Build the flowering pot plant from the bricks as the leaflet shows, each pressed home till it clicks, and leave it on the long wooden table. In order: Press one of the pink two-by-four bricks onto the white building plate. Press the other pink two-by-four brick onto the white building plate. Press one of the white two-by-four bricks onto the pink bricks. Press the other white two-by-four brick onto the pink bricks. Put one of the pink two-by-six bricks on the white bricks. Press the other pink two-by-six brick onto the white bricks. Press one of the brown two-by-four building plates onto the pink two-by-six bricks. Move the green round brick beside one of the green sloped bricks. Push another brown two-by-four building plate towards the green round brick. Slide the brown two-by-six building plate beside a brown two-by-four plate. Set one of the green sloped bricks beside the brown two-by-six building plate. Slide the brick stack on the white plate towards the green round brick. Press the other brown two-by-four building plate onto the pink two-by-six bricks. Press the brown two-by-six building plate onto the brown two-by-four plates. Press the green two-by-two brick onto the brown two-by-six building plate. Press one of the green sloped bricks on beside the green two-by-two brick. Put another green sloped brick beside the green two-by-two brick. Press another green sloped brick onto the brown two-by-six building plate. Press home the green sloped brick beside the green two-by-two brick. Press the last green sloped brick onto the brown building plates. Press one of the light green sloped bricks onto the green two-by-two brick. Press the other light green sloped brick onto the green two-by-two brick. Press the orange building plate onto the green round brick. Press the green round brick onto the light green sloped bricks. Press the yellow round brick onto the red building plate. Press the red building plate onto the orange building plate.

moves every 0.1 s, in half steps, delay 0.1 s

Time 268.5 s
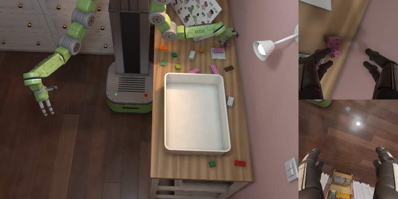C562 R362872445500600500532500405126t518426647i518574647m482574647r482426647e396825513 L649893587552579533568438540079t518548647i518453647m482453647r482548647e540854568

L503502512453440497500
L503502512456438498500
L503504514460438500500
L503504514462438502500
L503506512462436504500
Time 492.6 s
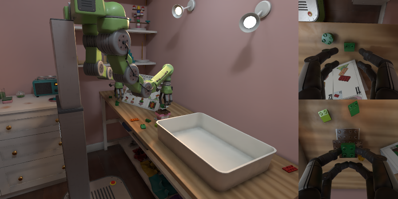C518 R533608565500600500451500587025t518480646i518521646m482506641r482495641e490564503 L433625655500600500454500589047t518532647i518469646m482469646r482531647e419555579

R499512497
R500524496
R500526496
R499518497
R499512497
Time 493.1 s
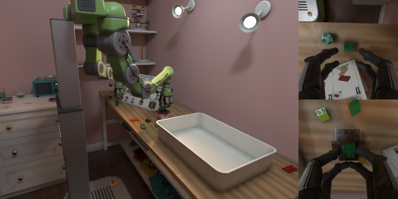C518 R533613565500600500451500587025t518480646i518521646m482506641r482495641e490565503 L433625655500600500454500589047t518532647i518469646m482469646r482531647e419555579

R499506497
hold
hold
hold
R499498497499502497500
hold
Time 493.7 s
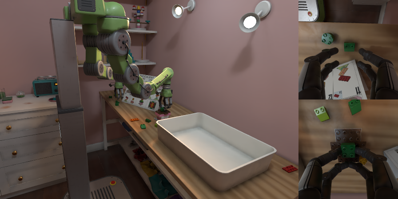C518 R533614565500600500451500587025t518480646i518521646m482506641r482495641e490565502 L433625655500600500454500589047t518532647i518469646m482469646r482531647e419555579

R498500499
R499502497
R499504497
R499506497
R499506497
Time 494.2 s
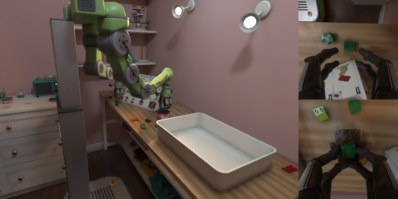C518 R533615565501600500452501587025t518480646i518521646m482506641r482495641e490565502 L433625655500600500454500589047t518532647i518469646m482469646r482531647e419555579

R499510497
R499516497 L501498498
R500520496
R500520496
R500524496
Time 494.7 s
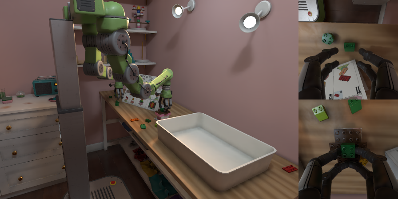C518 R533616565501600500451500587025t519480646i518521646m482506641r482495641e490565502 L433625655500600500454500589047t518532647i518469646m482469646r482531647e419555579

R500526496
R500524496
R500518496
R500512496
R498506495500500500500
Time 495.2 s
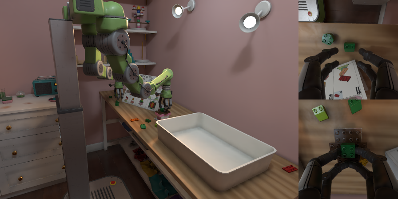C518 R533616565500600499451501587025t519480646i518520646m482506641r482495641e490565503 L433625655500600500454500589047t518532647i518469646m482469646r482531647e420555579

R498502495 L501498498
R500500496
hold
hold
hold
R499500497t500522491i500468486m500486493r500514493 L500518500500498500500
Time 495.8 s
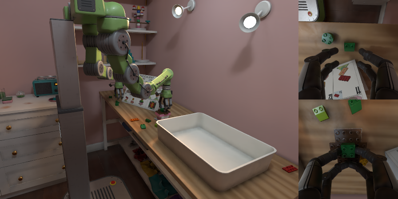C518 R533616565500600499451501587025t518480646i518521646m482506641r482495641e490565503 L433625655500600500454500589047t518532647i518469646m482469646r482531647e419555579

Rt500518494i500474490m500491497r500508497 L498538504t500497500i500503500m500502500r500497500
R499498497t500515495i500478492m500495498r500504498 L499538502500498500500t500491500i500508500m500508500r500492500
Rt500512496i500482494m500498499r500501499 L500528500t500497500i500501500m500501500r500498500
R499500497t500510497i500486496m500502501r500498501 L499518497t500492498i500512497m500512497r500488497
Rt500508498i500489497m500505502r500496502 L499508497t500497500i500502500m500502500r500498500
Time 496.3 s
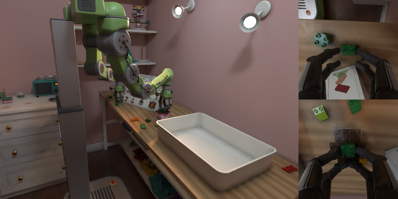C518 R533616565500600499451501587026t518479647i518521646m482507642r482494642e490565502 L433633656500600499453501588037t518526647i518473646m482473646r482527647e420558581

Rt500507498i500490497m500505502r500495502 Lt500496501i500504501m500503501r500496501
Rt500506498i500491498m500505502r500495502 Lt500502500i500497501m500502501r500498501
Rt500505499i500492499m500505502r500495502 L499500497t500494498i500509498m500509498r500491498
Ri500493498 Lt500482493i500525490m500524490r500476490
Ri500492498m500502500 Lt500475490i500535484m500532485r500468484
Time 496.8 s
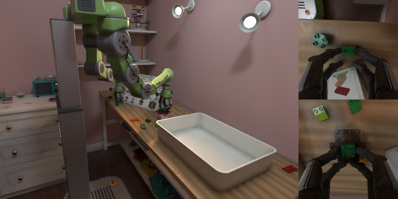C518 R533616565500600499451501587027t518478647i518522647m482514645r482487645e490565503 L433634656500600500453500588027t518521646i518479646m482487643r482513644e420558581

Lt500478491i500531486m500522490r500478489
Ri500493498m500501500 Lt500481493i500527489m500509497r500490496
L501496498t500485495i500521493m500504499r500496499
Ri500492498 L501492498t500488497i500516495m500500501r500500501
Rt500506498m500499500r500500499 L499486497t500491498i500513497m500497502r500503502
L499478497t500493498i500510497m500494502r500505502
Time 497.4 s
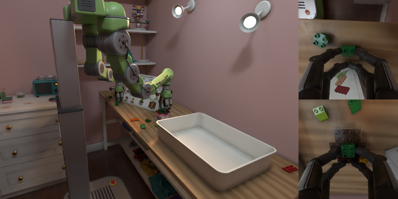C518 R533616565500600499451501587027t518478647i518522647m482515645r482486645e490565503 L433633656500600500453500588026t518521647i518478646m482493642r482507642e420558581

L499470497t500495498i500508498m500493502r500507502
Rt500507498i500490497m500498499r500502500 L501462498t500496498i500506498m500493502r500507502
Rt500508498i500488497m500497499r500504500 L499462497t500497499i500505499m500494502r500506502
Rt500509497r500504499 L499474497i500504499m500495501r500504501
Rr500502499 Lt500494499i500508498m500501500r500499500
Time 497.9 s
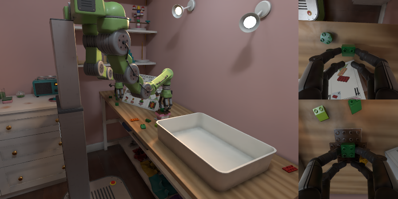C518 R533616565500600499451501587027t518479647i518522647m482513644r482489645e490565503 L433625656500600500453500588028t518522647i518478647m482484645r482515645e420556580

Rt500507498i500490497m500501500r500499500 L499498497t500493498i500510497m500503499r500497499
Rt500506499i500491498r500497501 Lt500492498i500511497m500505499r500495499
Rt500504499i500494499r500498501 L501492498500502500500t500491497i500513496m500506498r500494498
R499502497t500502500i500498500m500499500r500501500 L504464495500512500500t500483493i500525490m500516493r500484493
R499504497t500500499i500501500m500499500 L510434491500526500500t500474488i500537482m500525486r500475486
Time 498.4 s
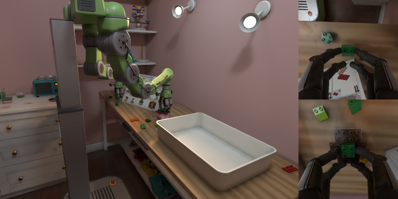C518 R533616565500600499451501587028t518478647i518522647m482513644r482488645e490565503 L433623656500600500454500589027t518521647i518478647m482489644r482510644e420555580

Rt500499499m500501500r500500499 L524416484500538500500t500473487i500539479m500523486r500477486
Rt500499499i500503500m500502500r500498499 L541414476500546500500t500472487i500540479m500522487r500478487
R500502496t500498500i500503500m500503500r500497500 L560426467500550500500
Rt500495500i500507501m500508501r500492501 L572444459499554502500e520486485
Rt500494500i500510501m500512502r500487502 L577462457499556502500e521500487
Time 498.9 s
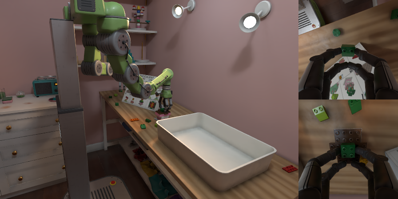C518 R533616565500600499451501587031t518476647i518523646m482515644r482487644e490565503 L443603650500600501491499600025t518520646i518479646m482495641r482505641e422548576

R499494497t500497500i500510501m500511502r500487502e500502500 L583476455498556499500e522510490
R500466496i500510501m500508501e503490503 L583486455498558499500e522506490
R503434488i500504500r500495501 L583492455498560499500
R519420460500502500500i500497500 L580496456498560499500
R534428427500504500500m500501500 L579498453500560500500
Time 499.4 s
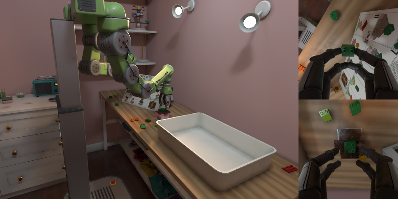C518 R535605562500600500452501588045t518472647i518533647m482527646r482473646e491564502 L467599638499600500549500587025t518520646i518479646m482495641r482505641e429548572

R547444407500506500500i500496500m500501500r500499500e511492481 L576496450501560498500e523506492
R551462396499508502500 L575496447501560498500
R555474393499508502500 L572498448500562500500
R555480389498508499500 L569500445498562499500
R555484389498508499500 L565498441499560497500
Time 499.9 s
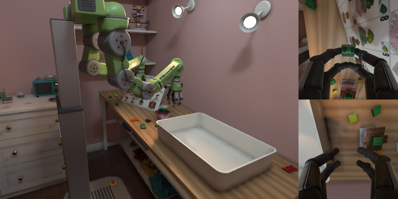C518 R547596538500600500457500590041t518472647i518529647m482528646r482472646e493562491 L486599626499600501586501551025t518520646i518479646m482495641r482505641e434548569

R554486390498508499500 L561498435501560498500
R554488390498508499500 L554498430500562500500e517506481
R554490390497508501500 L551498426500562500500
R552496394500506500500 L549500423498560499500
R546502402500506500500 L544500419498560499500
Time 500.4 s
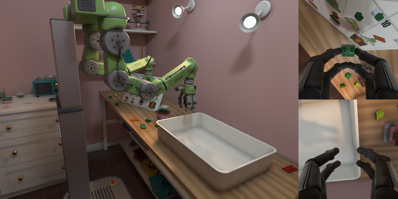C518 R562593509500600500464500593041t518472647i518529647m482528646r482472646e496558479 L501599607499600501600501496025t518520646i518479646m482495641r482505641e438548564

R536512426498504499500e512498483 L536498416498558499500e507508475
R522518453 L532500411500558500500e505510474
R508514477 L528500410500556500500
L526500409498554499500
L525506406498552499500
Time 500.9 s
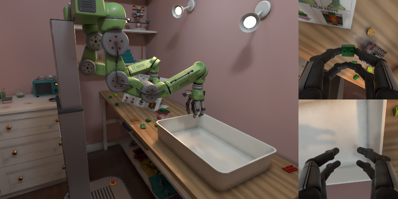C518 R569596495500600500466500594041t518472647i518529647m482528646r482472646e499559472 L511599584499600502584501445025t518520646i518479646m482495641r482505641e440548557

L526510404498550499500
L525518406498546499500
L523524416498540499500
L517532440500530500500
R498498499 L509536465498518499500
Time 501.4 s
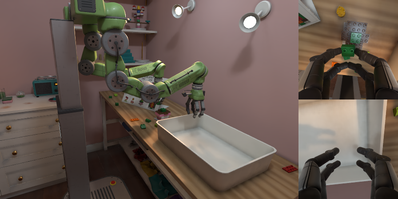C518 R569596495500600500466500594041t518472647i518529647m482528646r482472646e499559472 L518603560500600502553502415025t518520646i518479646m482495641r482505641e442549551

L502524486
Re488456497 Le504516500
hold
hold
L498498499
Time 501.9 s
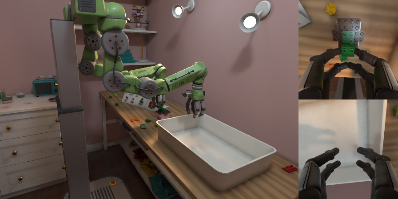C518 R569596495500600500466500594041t518472647i518529647m482528646r482472646e498553472 L519608557500600501549501413025t518520646i518479646m482495641r482505641e442552550

hold
hold
R499498502 L497500501
R497498503 L497500503
hold
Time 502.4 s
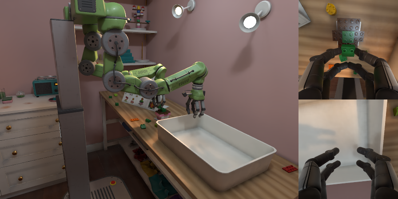C518 R569596495500600500466500594041t518472647i518529647m482528646r482472646e498554472 L519608557500600501549501413025t518520646i518479646m482495641r482505641e442552550

hold
hold
L496514498
L494528498
L496528498
L498520499501502498500
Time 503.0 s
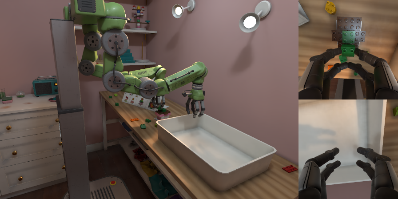C518 R569596495500600500466500594041t518472647i518529647m482528646r482472646e498554472 L519612557500600501549501413025t518520646i518479646m482495641r482505641e442554550

L498514499
L496508498
hold
L497500501
hold
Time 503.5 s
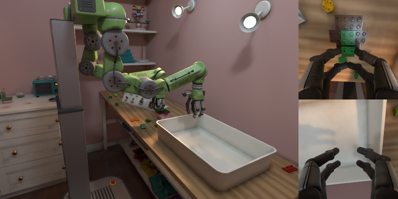C518 R569596495500600500466500594041t518472647i518529647m482528646r482472646e498554472 L519615557500600501548501412025t518520646i518479646m482495641r482505641e441555549

hold
L499498502500498500500
hold
L500500500
L498502499
L498504499
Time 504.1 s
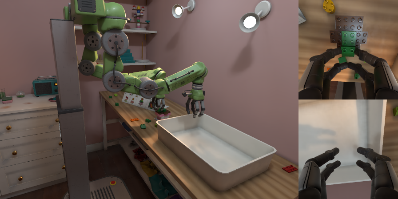C518 R569596495500600500466500594041t518472647i518529647m482528646r482472646e498554472 L519615557500600501549501413025t518520646i518479646m482495641r482505641e442555549

L497504501
L497506501
L497510501
L497514501
L497518501
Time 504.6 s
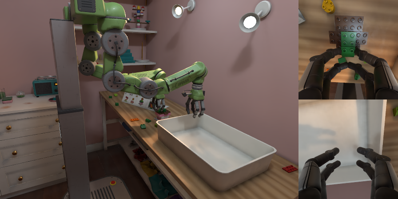C518 R569596495500600500466500594041t518472647i518529647m482528646r482472646e498554472 L519616557501600501549501413025t518519646i518479646m482495641r482505641e442556550

L497522501
L496522500
L496522500
hold
L497516501
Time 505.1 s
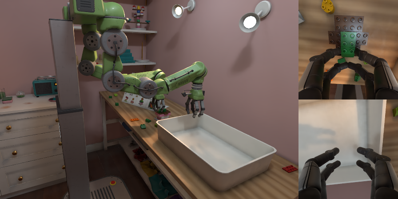C518 R568596495500600500466500594041t518472647i518529647m482528646r482472646e498554472 L519617557502600502549501413025t518519646i518478646m482495641r482505641e442556549

R502500501 L497510501
L496504500
L496500500
hold
hold
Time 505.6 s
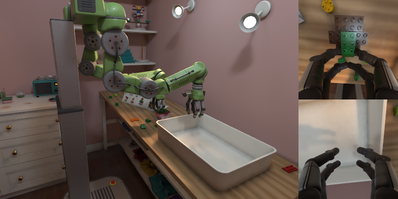C518 R569596495500600500466500594041t518472647i518529647m482528646r482472646e498554472 L519616557501600501549501413025t518519646i518479646m482495641r482505641e442556549

hold
R503484467 L497500501t500485494i500522492m500511494r500489494
R512468431 Lt499500500i500501500m500501500r500499500
R518458403 Lt500501500i500499500m500499500r500501500
R520456389 Lt500501500i500499500m500499500r500501500
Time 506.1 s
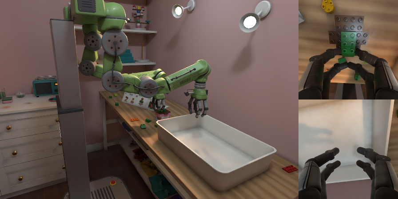C518 R571592486500600500466500594041t518472647i518529647m482528646r482472646e498552469 L519616557501600501549501413028t518521646i518478647m482493642r482506642e442556549

R522456383 Lt500501500i500499500m500499500r500501500
R520464387e517456461 Lt500502500i500498500m500498500r500502500e502502501
R515482410 L497498501t500508500i500492500m500486503r500515503
R508500440 L498492499t500503500i500497500m500490503r500512503
R504506471 L494468498500496500500t500506500i500494500m500485503r500516503
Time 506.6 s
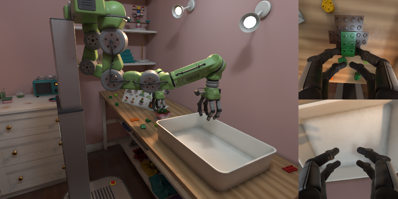C518 R576584458500600501466499594041t518472647i518529647m482528646r482472646e501542460 L519616557500600501549501413039t518527646i518472647m482485643r482514644e442556550

L492444494502486501500t500505500i500496500m500487502r500513502
L483454488504460502500t500504500i500497499m500489501r500511501
L476476481508432501500i500499500m500493501r500507501
L475492478511418500500
L477498477512416498500
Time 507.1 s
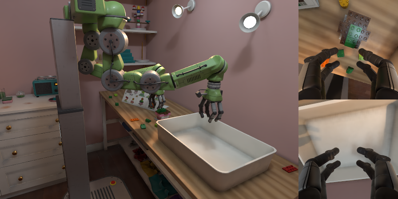C518 R577585456500600500466500594041t518472647i518529647m482528646r482472646e502543458 L515607554499600505577504436048t518532647i518468647m482470646r482530646e440554548

L480500481510418498500m500499500
L479502482511418496500
L481504483511418494500
L481504483513416495500
L481504483514416493500
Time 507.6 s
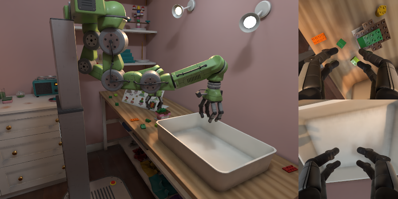C518 R577585456500600500466500594041t518472647i518529647m482528646r482472646e502543458 L510608549496599514600503509048t518532647i518468647m482469646r482531647e437558546

L481504483514418488500
L481506483514418488500
L483504484514418487500
L485504485517418486500
L482504486515418485500
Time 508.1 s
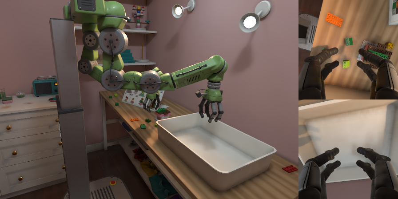C518 R577585456500600500466500594041t518472647i518529647m482528646r482472646e502543458 L506609545492597523565487575048t518532647i518468647m482469646r482531647e436562543

L482506486516420483500
L483506484517420481500
L482506486518420479500
L482506486518420479500
L483506484518420477500
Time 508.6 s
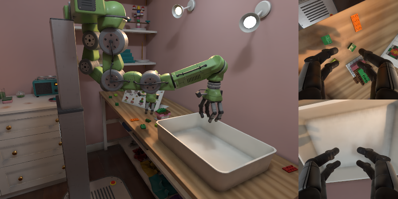C518 R577585456500600500466500594041t518472647i518529647m482528646r482472646e502543458 L501611540488594532485467593048t518532647i518468647m482469646r482531647e436566541

L485506485519422476500
L483508484520422474500
L480508485520422474500
L480510485521424472500
L482510486522426470500
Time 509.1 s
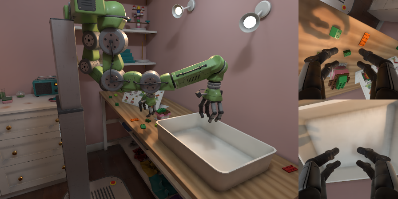C518 R577585456500600500466500594041t518472647i518529647m482528646r482472646e502543458 L498613537485591539426463556048t518532647i518468647m482469646r482531647e435564539

L483512484522426468500
L483516484522426468500
L484520487523428466500
L485524489522432468500
L489530491518446473500
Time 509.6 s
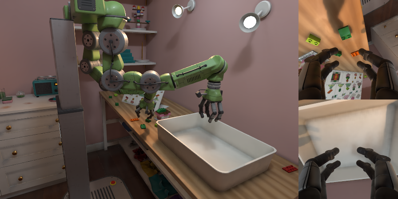C518 R577585456500600500466500594041t518472647i518529647m482528646r482472646e502543458 L493618533481586548402488483048t518532647i518468647m482469646r482531647e436564536

L492532494514460478500
L494520498506478485500
Le503472499
hold
Le505464498
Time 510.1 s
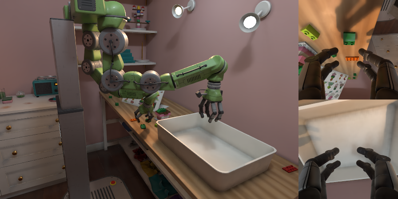C518 R577585456500600500466500594041t518472647i518529647m482528646r482472646e502543458 L492622532481585550407500464048t518532647i518468647m482469646r482531647e436567536

hold
hold
L497500501
R496498500
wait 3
L494520504
L493538506500498500500t500497500i500503500m500502500r500497500
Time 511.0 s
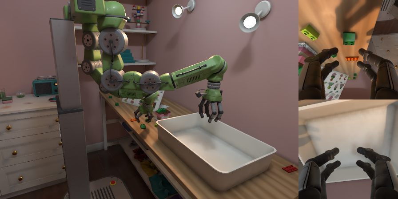C518 R576585456500600500466500594041t518472647i518529647m482528646r482472646e502543458 L492623532481585550406500465048t518532647i518468647m482469646r482531647e435568536

L496538505t500492500i500509500m500508500r500492500
L497528501t500497500i500502500m500502500r500498500
L498518499t500492498i500512497m500512497r500488497
L497510501t500498500i500503500m500502500r500498500
L497504501t500496501i500504501m500503501r500496501
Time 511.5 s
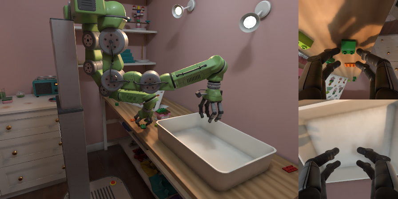C518 R577585456500600500466500594041t518472647i518529647m482528646r482472646e502543458 L492631532480585550407500464031t518524646i518477646m482477645r482522645e435573536

Lt500502501i500498501m500502502r500499502
Lt500494498i500510497m500509498r500490497
L497500501t501484494i500524490m500523491r500477490
Lt501475490i500534484m500531484r500468484
Lt500478492i500530487m500521490r500479490
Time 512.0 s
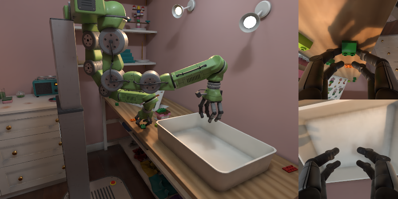C518 R576585456500600500466500594041t518472647i518529647m482528646r482472646e502543458 L492632532481585550407500464027t518522646i518480646m482487644r482512643e435574536

Lt500481493i500526489m500510496r500490496
L497498501t500485495i500522492m500506499r500495499
L497492501t500488496i500518494m500502500r500499500
L497486501t500490497i500514496m500499501r500502501
L498478499t500492498i500511497m500496501r500504502
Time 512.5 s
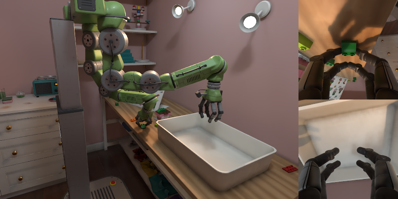C518 R576585456500600500466500594041t518472647i518529647m482528646r482472646e502543458 L492631533481585550407500464026t519522646i518480646m482493642r482506642e435573536

L497472501t500494499i500509498m500494502r500506503
L497464501t500495498i501507498m500493502r500506502
L497462501t500496499i501506499m500494502r500506502
L498474499t500497499i501505499m500495502r500505502
Lt500495499i501507499m500499501r500502501
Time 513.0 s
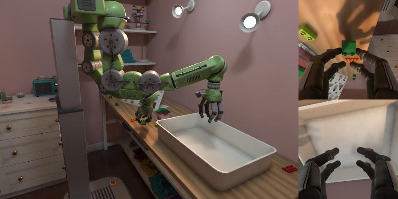C518 R576585456500600500466500594041t518472647i518529647m482528646r482472646e502543458 L492623533481585549407500464028t519522647i518479647m482486644r482513644e435568536

Lt500493498i501510497m500502499r500498499
Li501510497
L499494502t500492498i501512496m500505498r500495498
L504470506t500484494i501524491m500515494r500485494
L512446512500498500500t500475489i501535482m500526486r500475486
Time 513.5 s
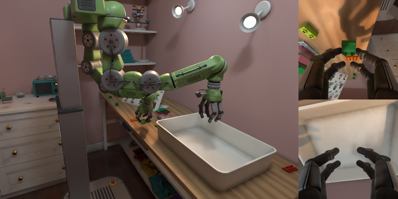C518 R577585456500600500466500594041t518472647i518529647m482528646r482472646e502543458 L492622532481585550407500464027t519522647i518479647m482487644r482512644e435567536

L535434526500494500500t500472487i501538479m500525486r500476485
L556434542502492501500t500471486i501540478m500522487r500478486
L576446552502492501500i501539479e566450498
R499498502 L584462558500492500500t500472487i501540479e575464502
L588476560500492500500i501540478r500478487e580476506
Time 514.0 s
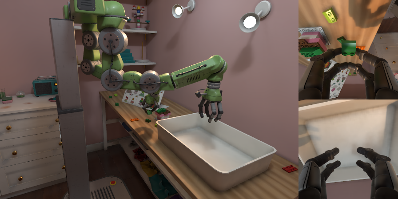C518 R576585456500600500466500594041t518472647i518529647m482528646r482472646e502543458 L504607541478584549409499459025t519521646i518480646m482495641r482505641e445553536

L585484561500492500500i501540478
L582490557501494498500i501540478
L576498552501496498500i501540478
L555512539i501540478
L535520526500500496500i502540478
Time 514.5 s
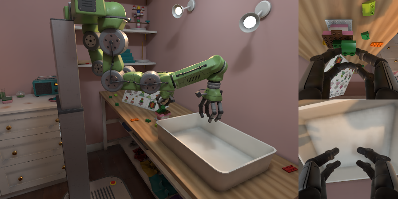C518 R577585456500600500466500594041t518472647i518529647m482528646r482472646e502543458 L526604556473584547412498453025t519521646i518480646m482495641r482505641e467548538

L514516513i502540478
Li502540478
Li502540478
Li502540478
L498502499i502540478
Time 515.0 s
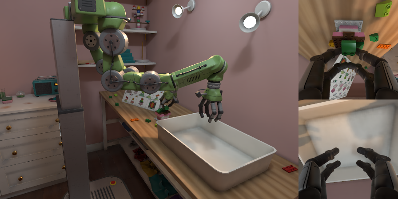C518 R576585456500600500466500594041t518472647i518529647m482528646r482472646e502543458 L531606559474584547412499452025t519521646i518480646m482495641r482505641e471549540

L497512503502500501500i502540478
L496522505i502540478
L495524502i502540478
L495520502i502540478
L496512500t499472487i502540478
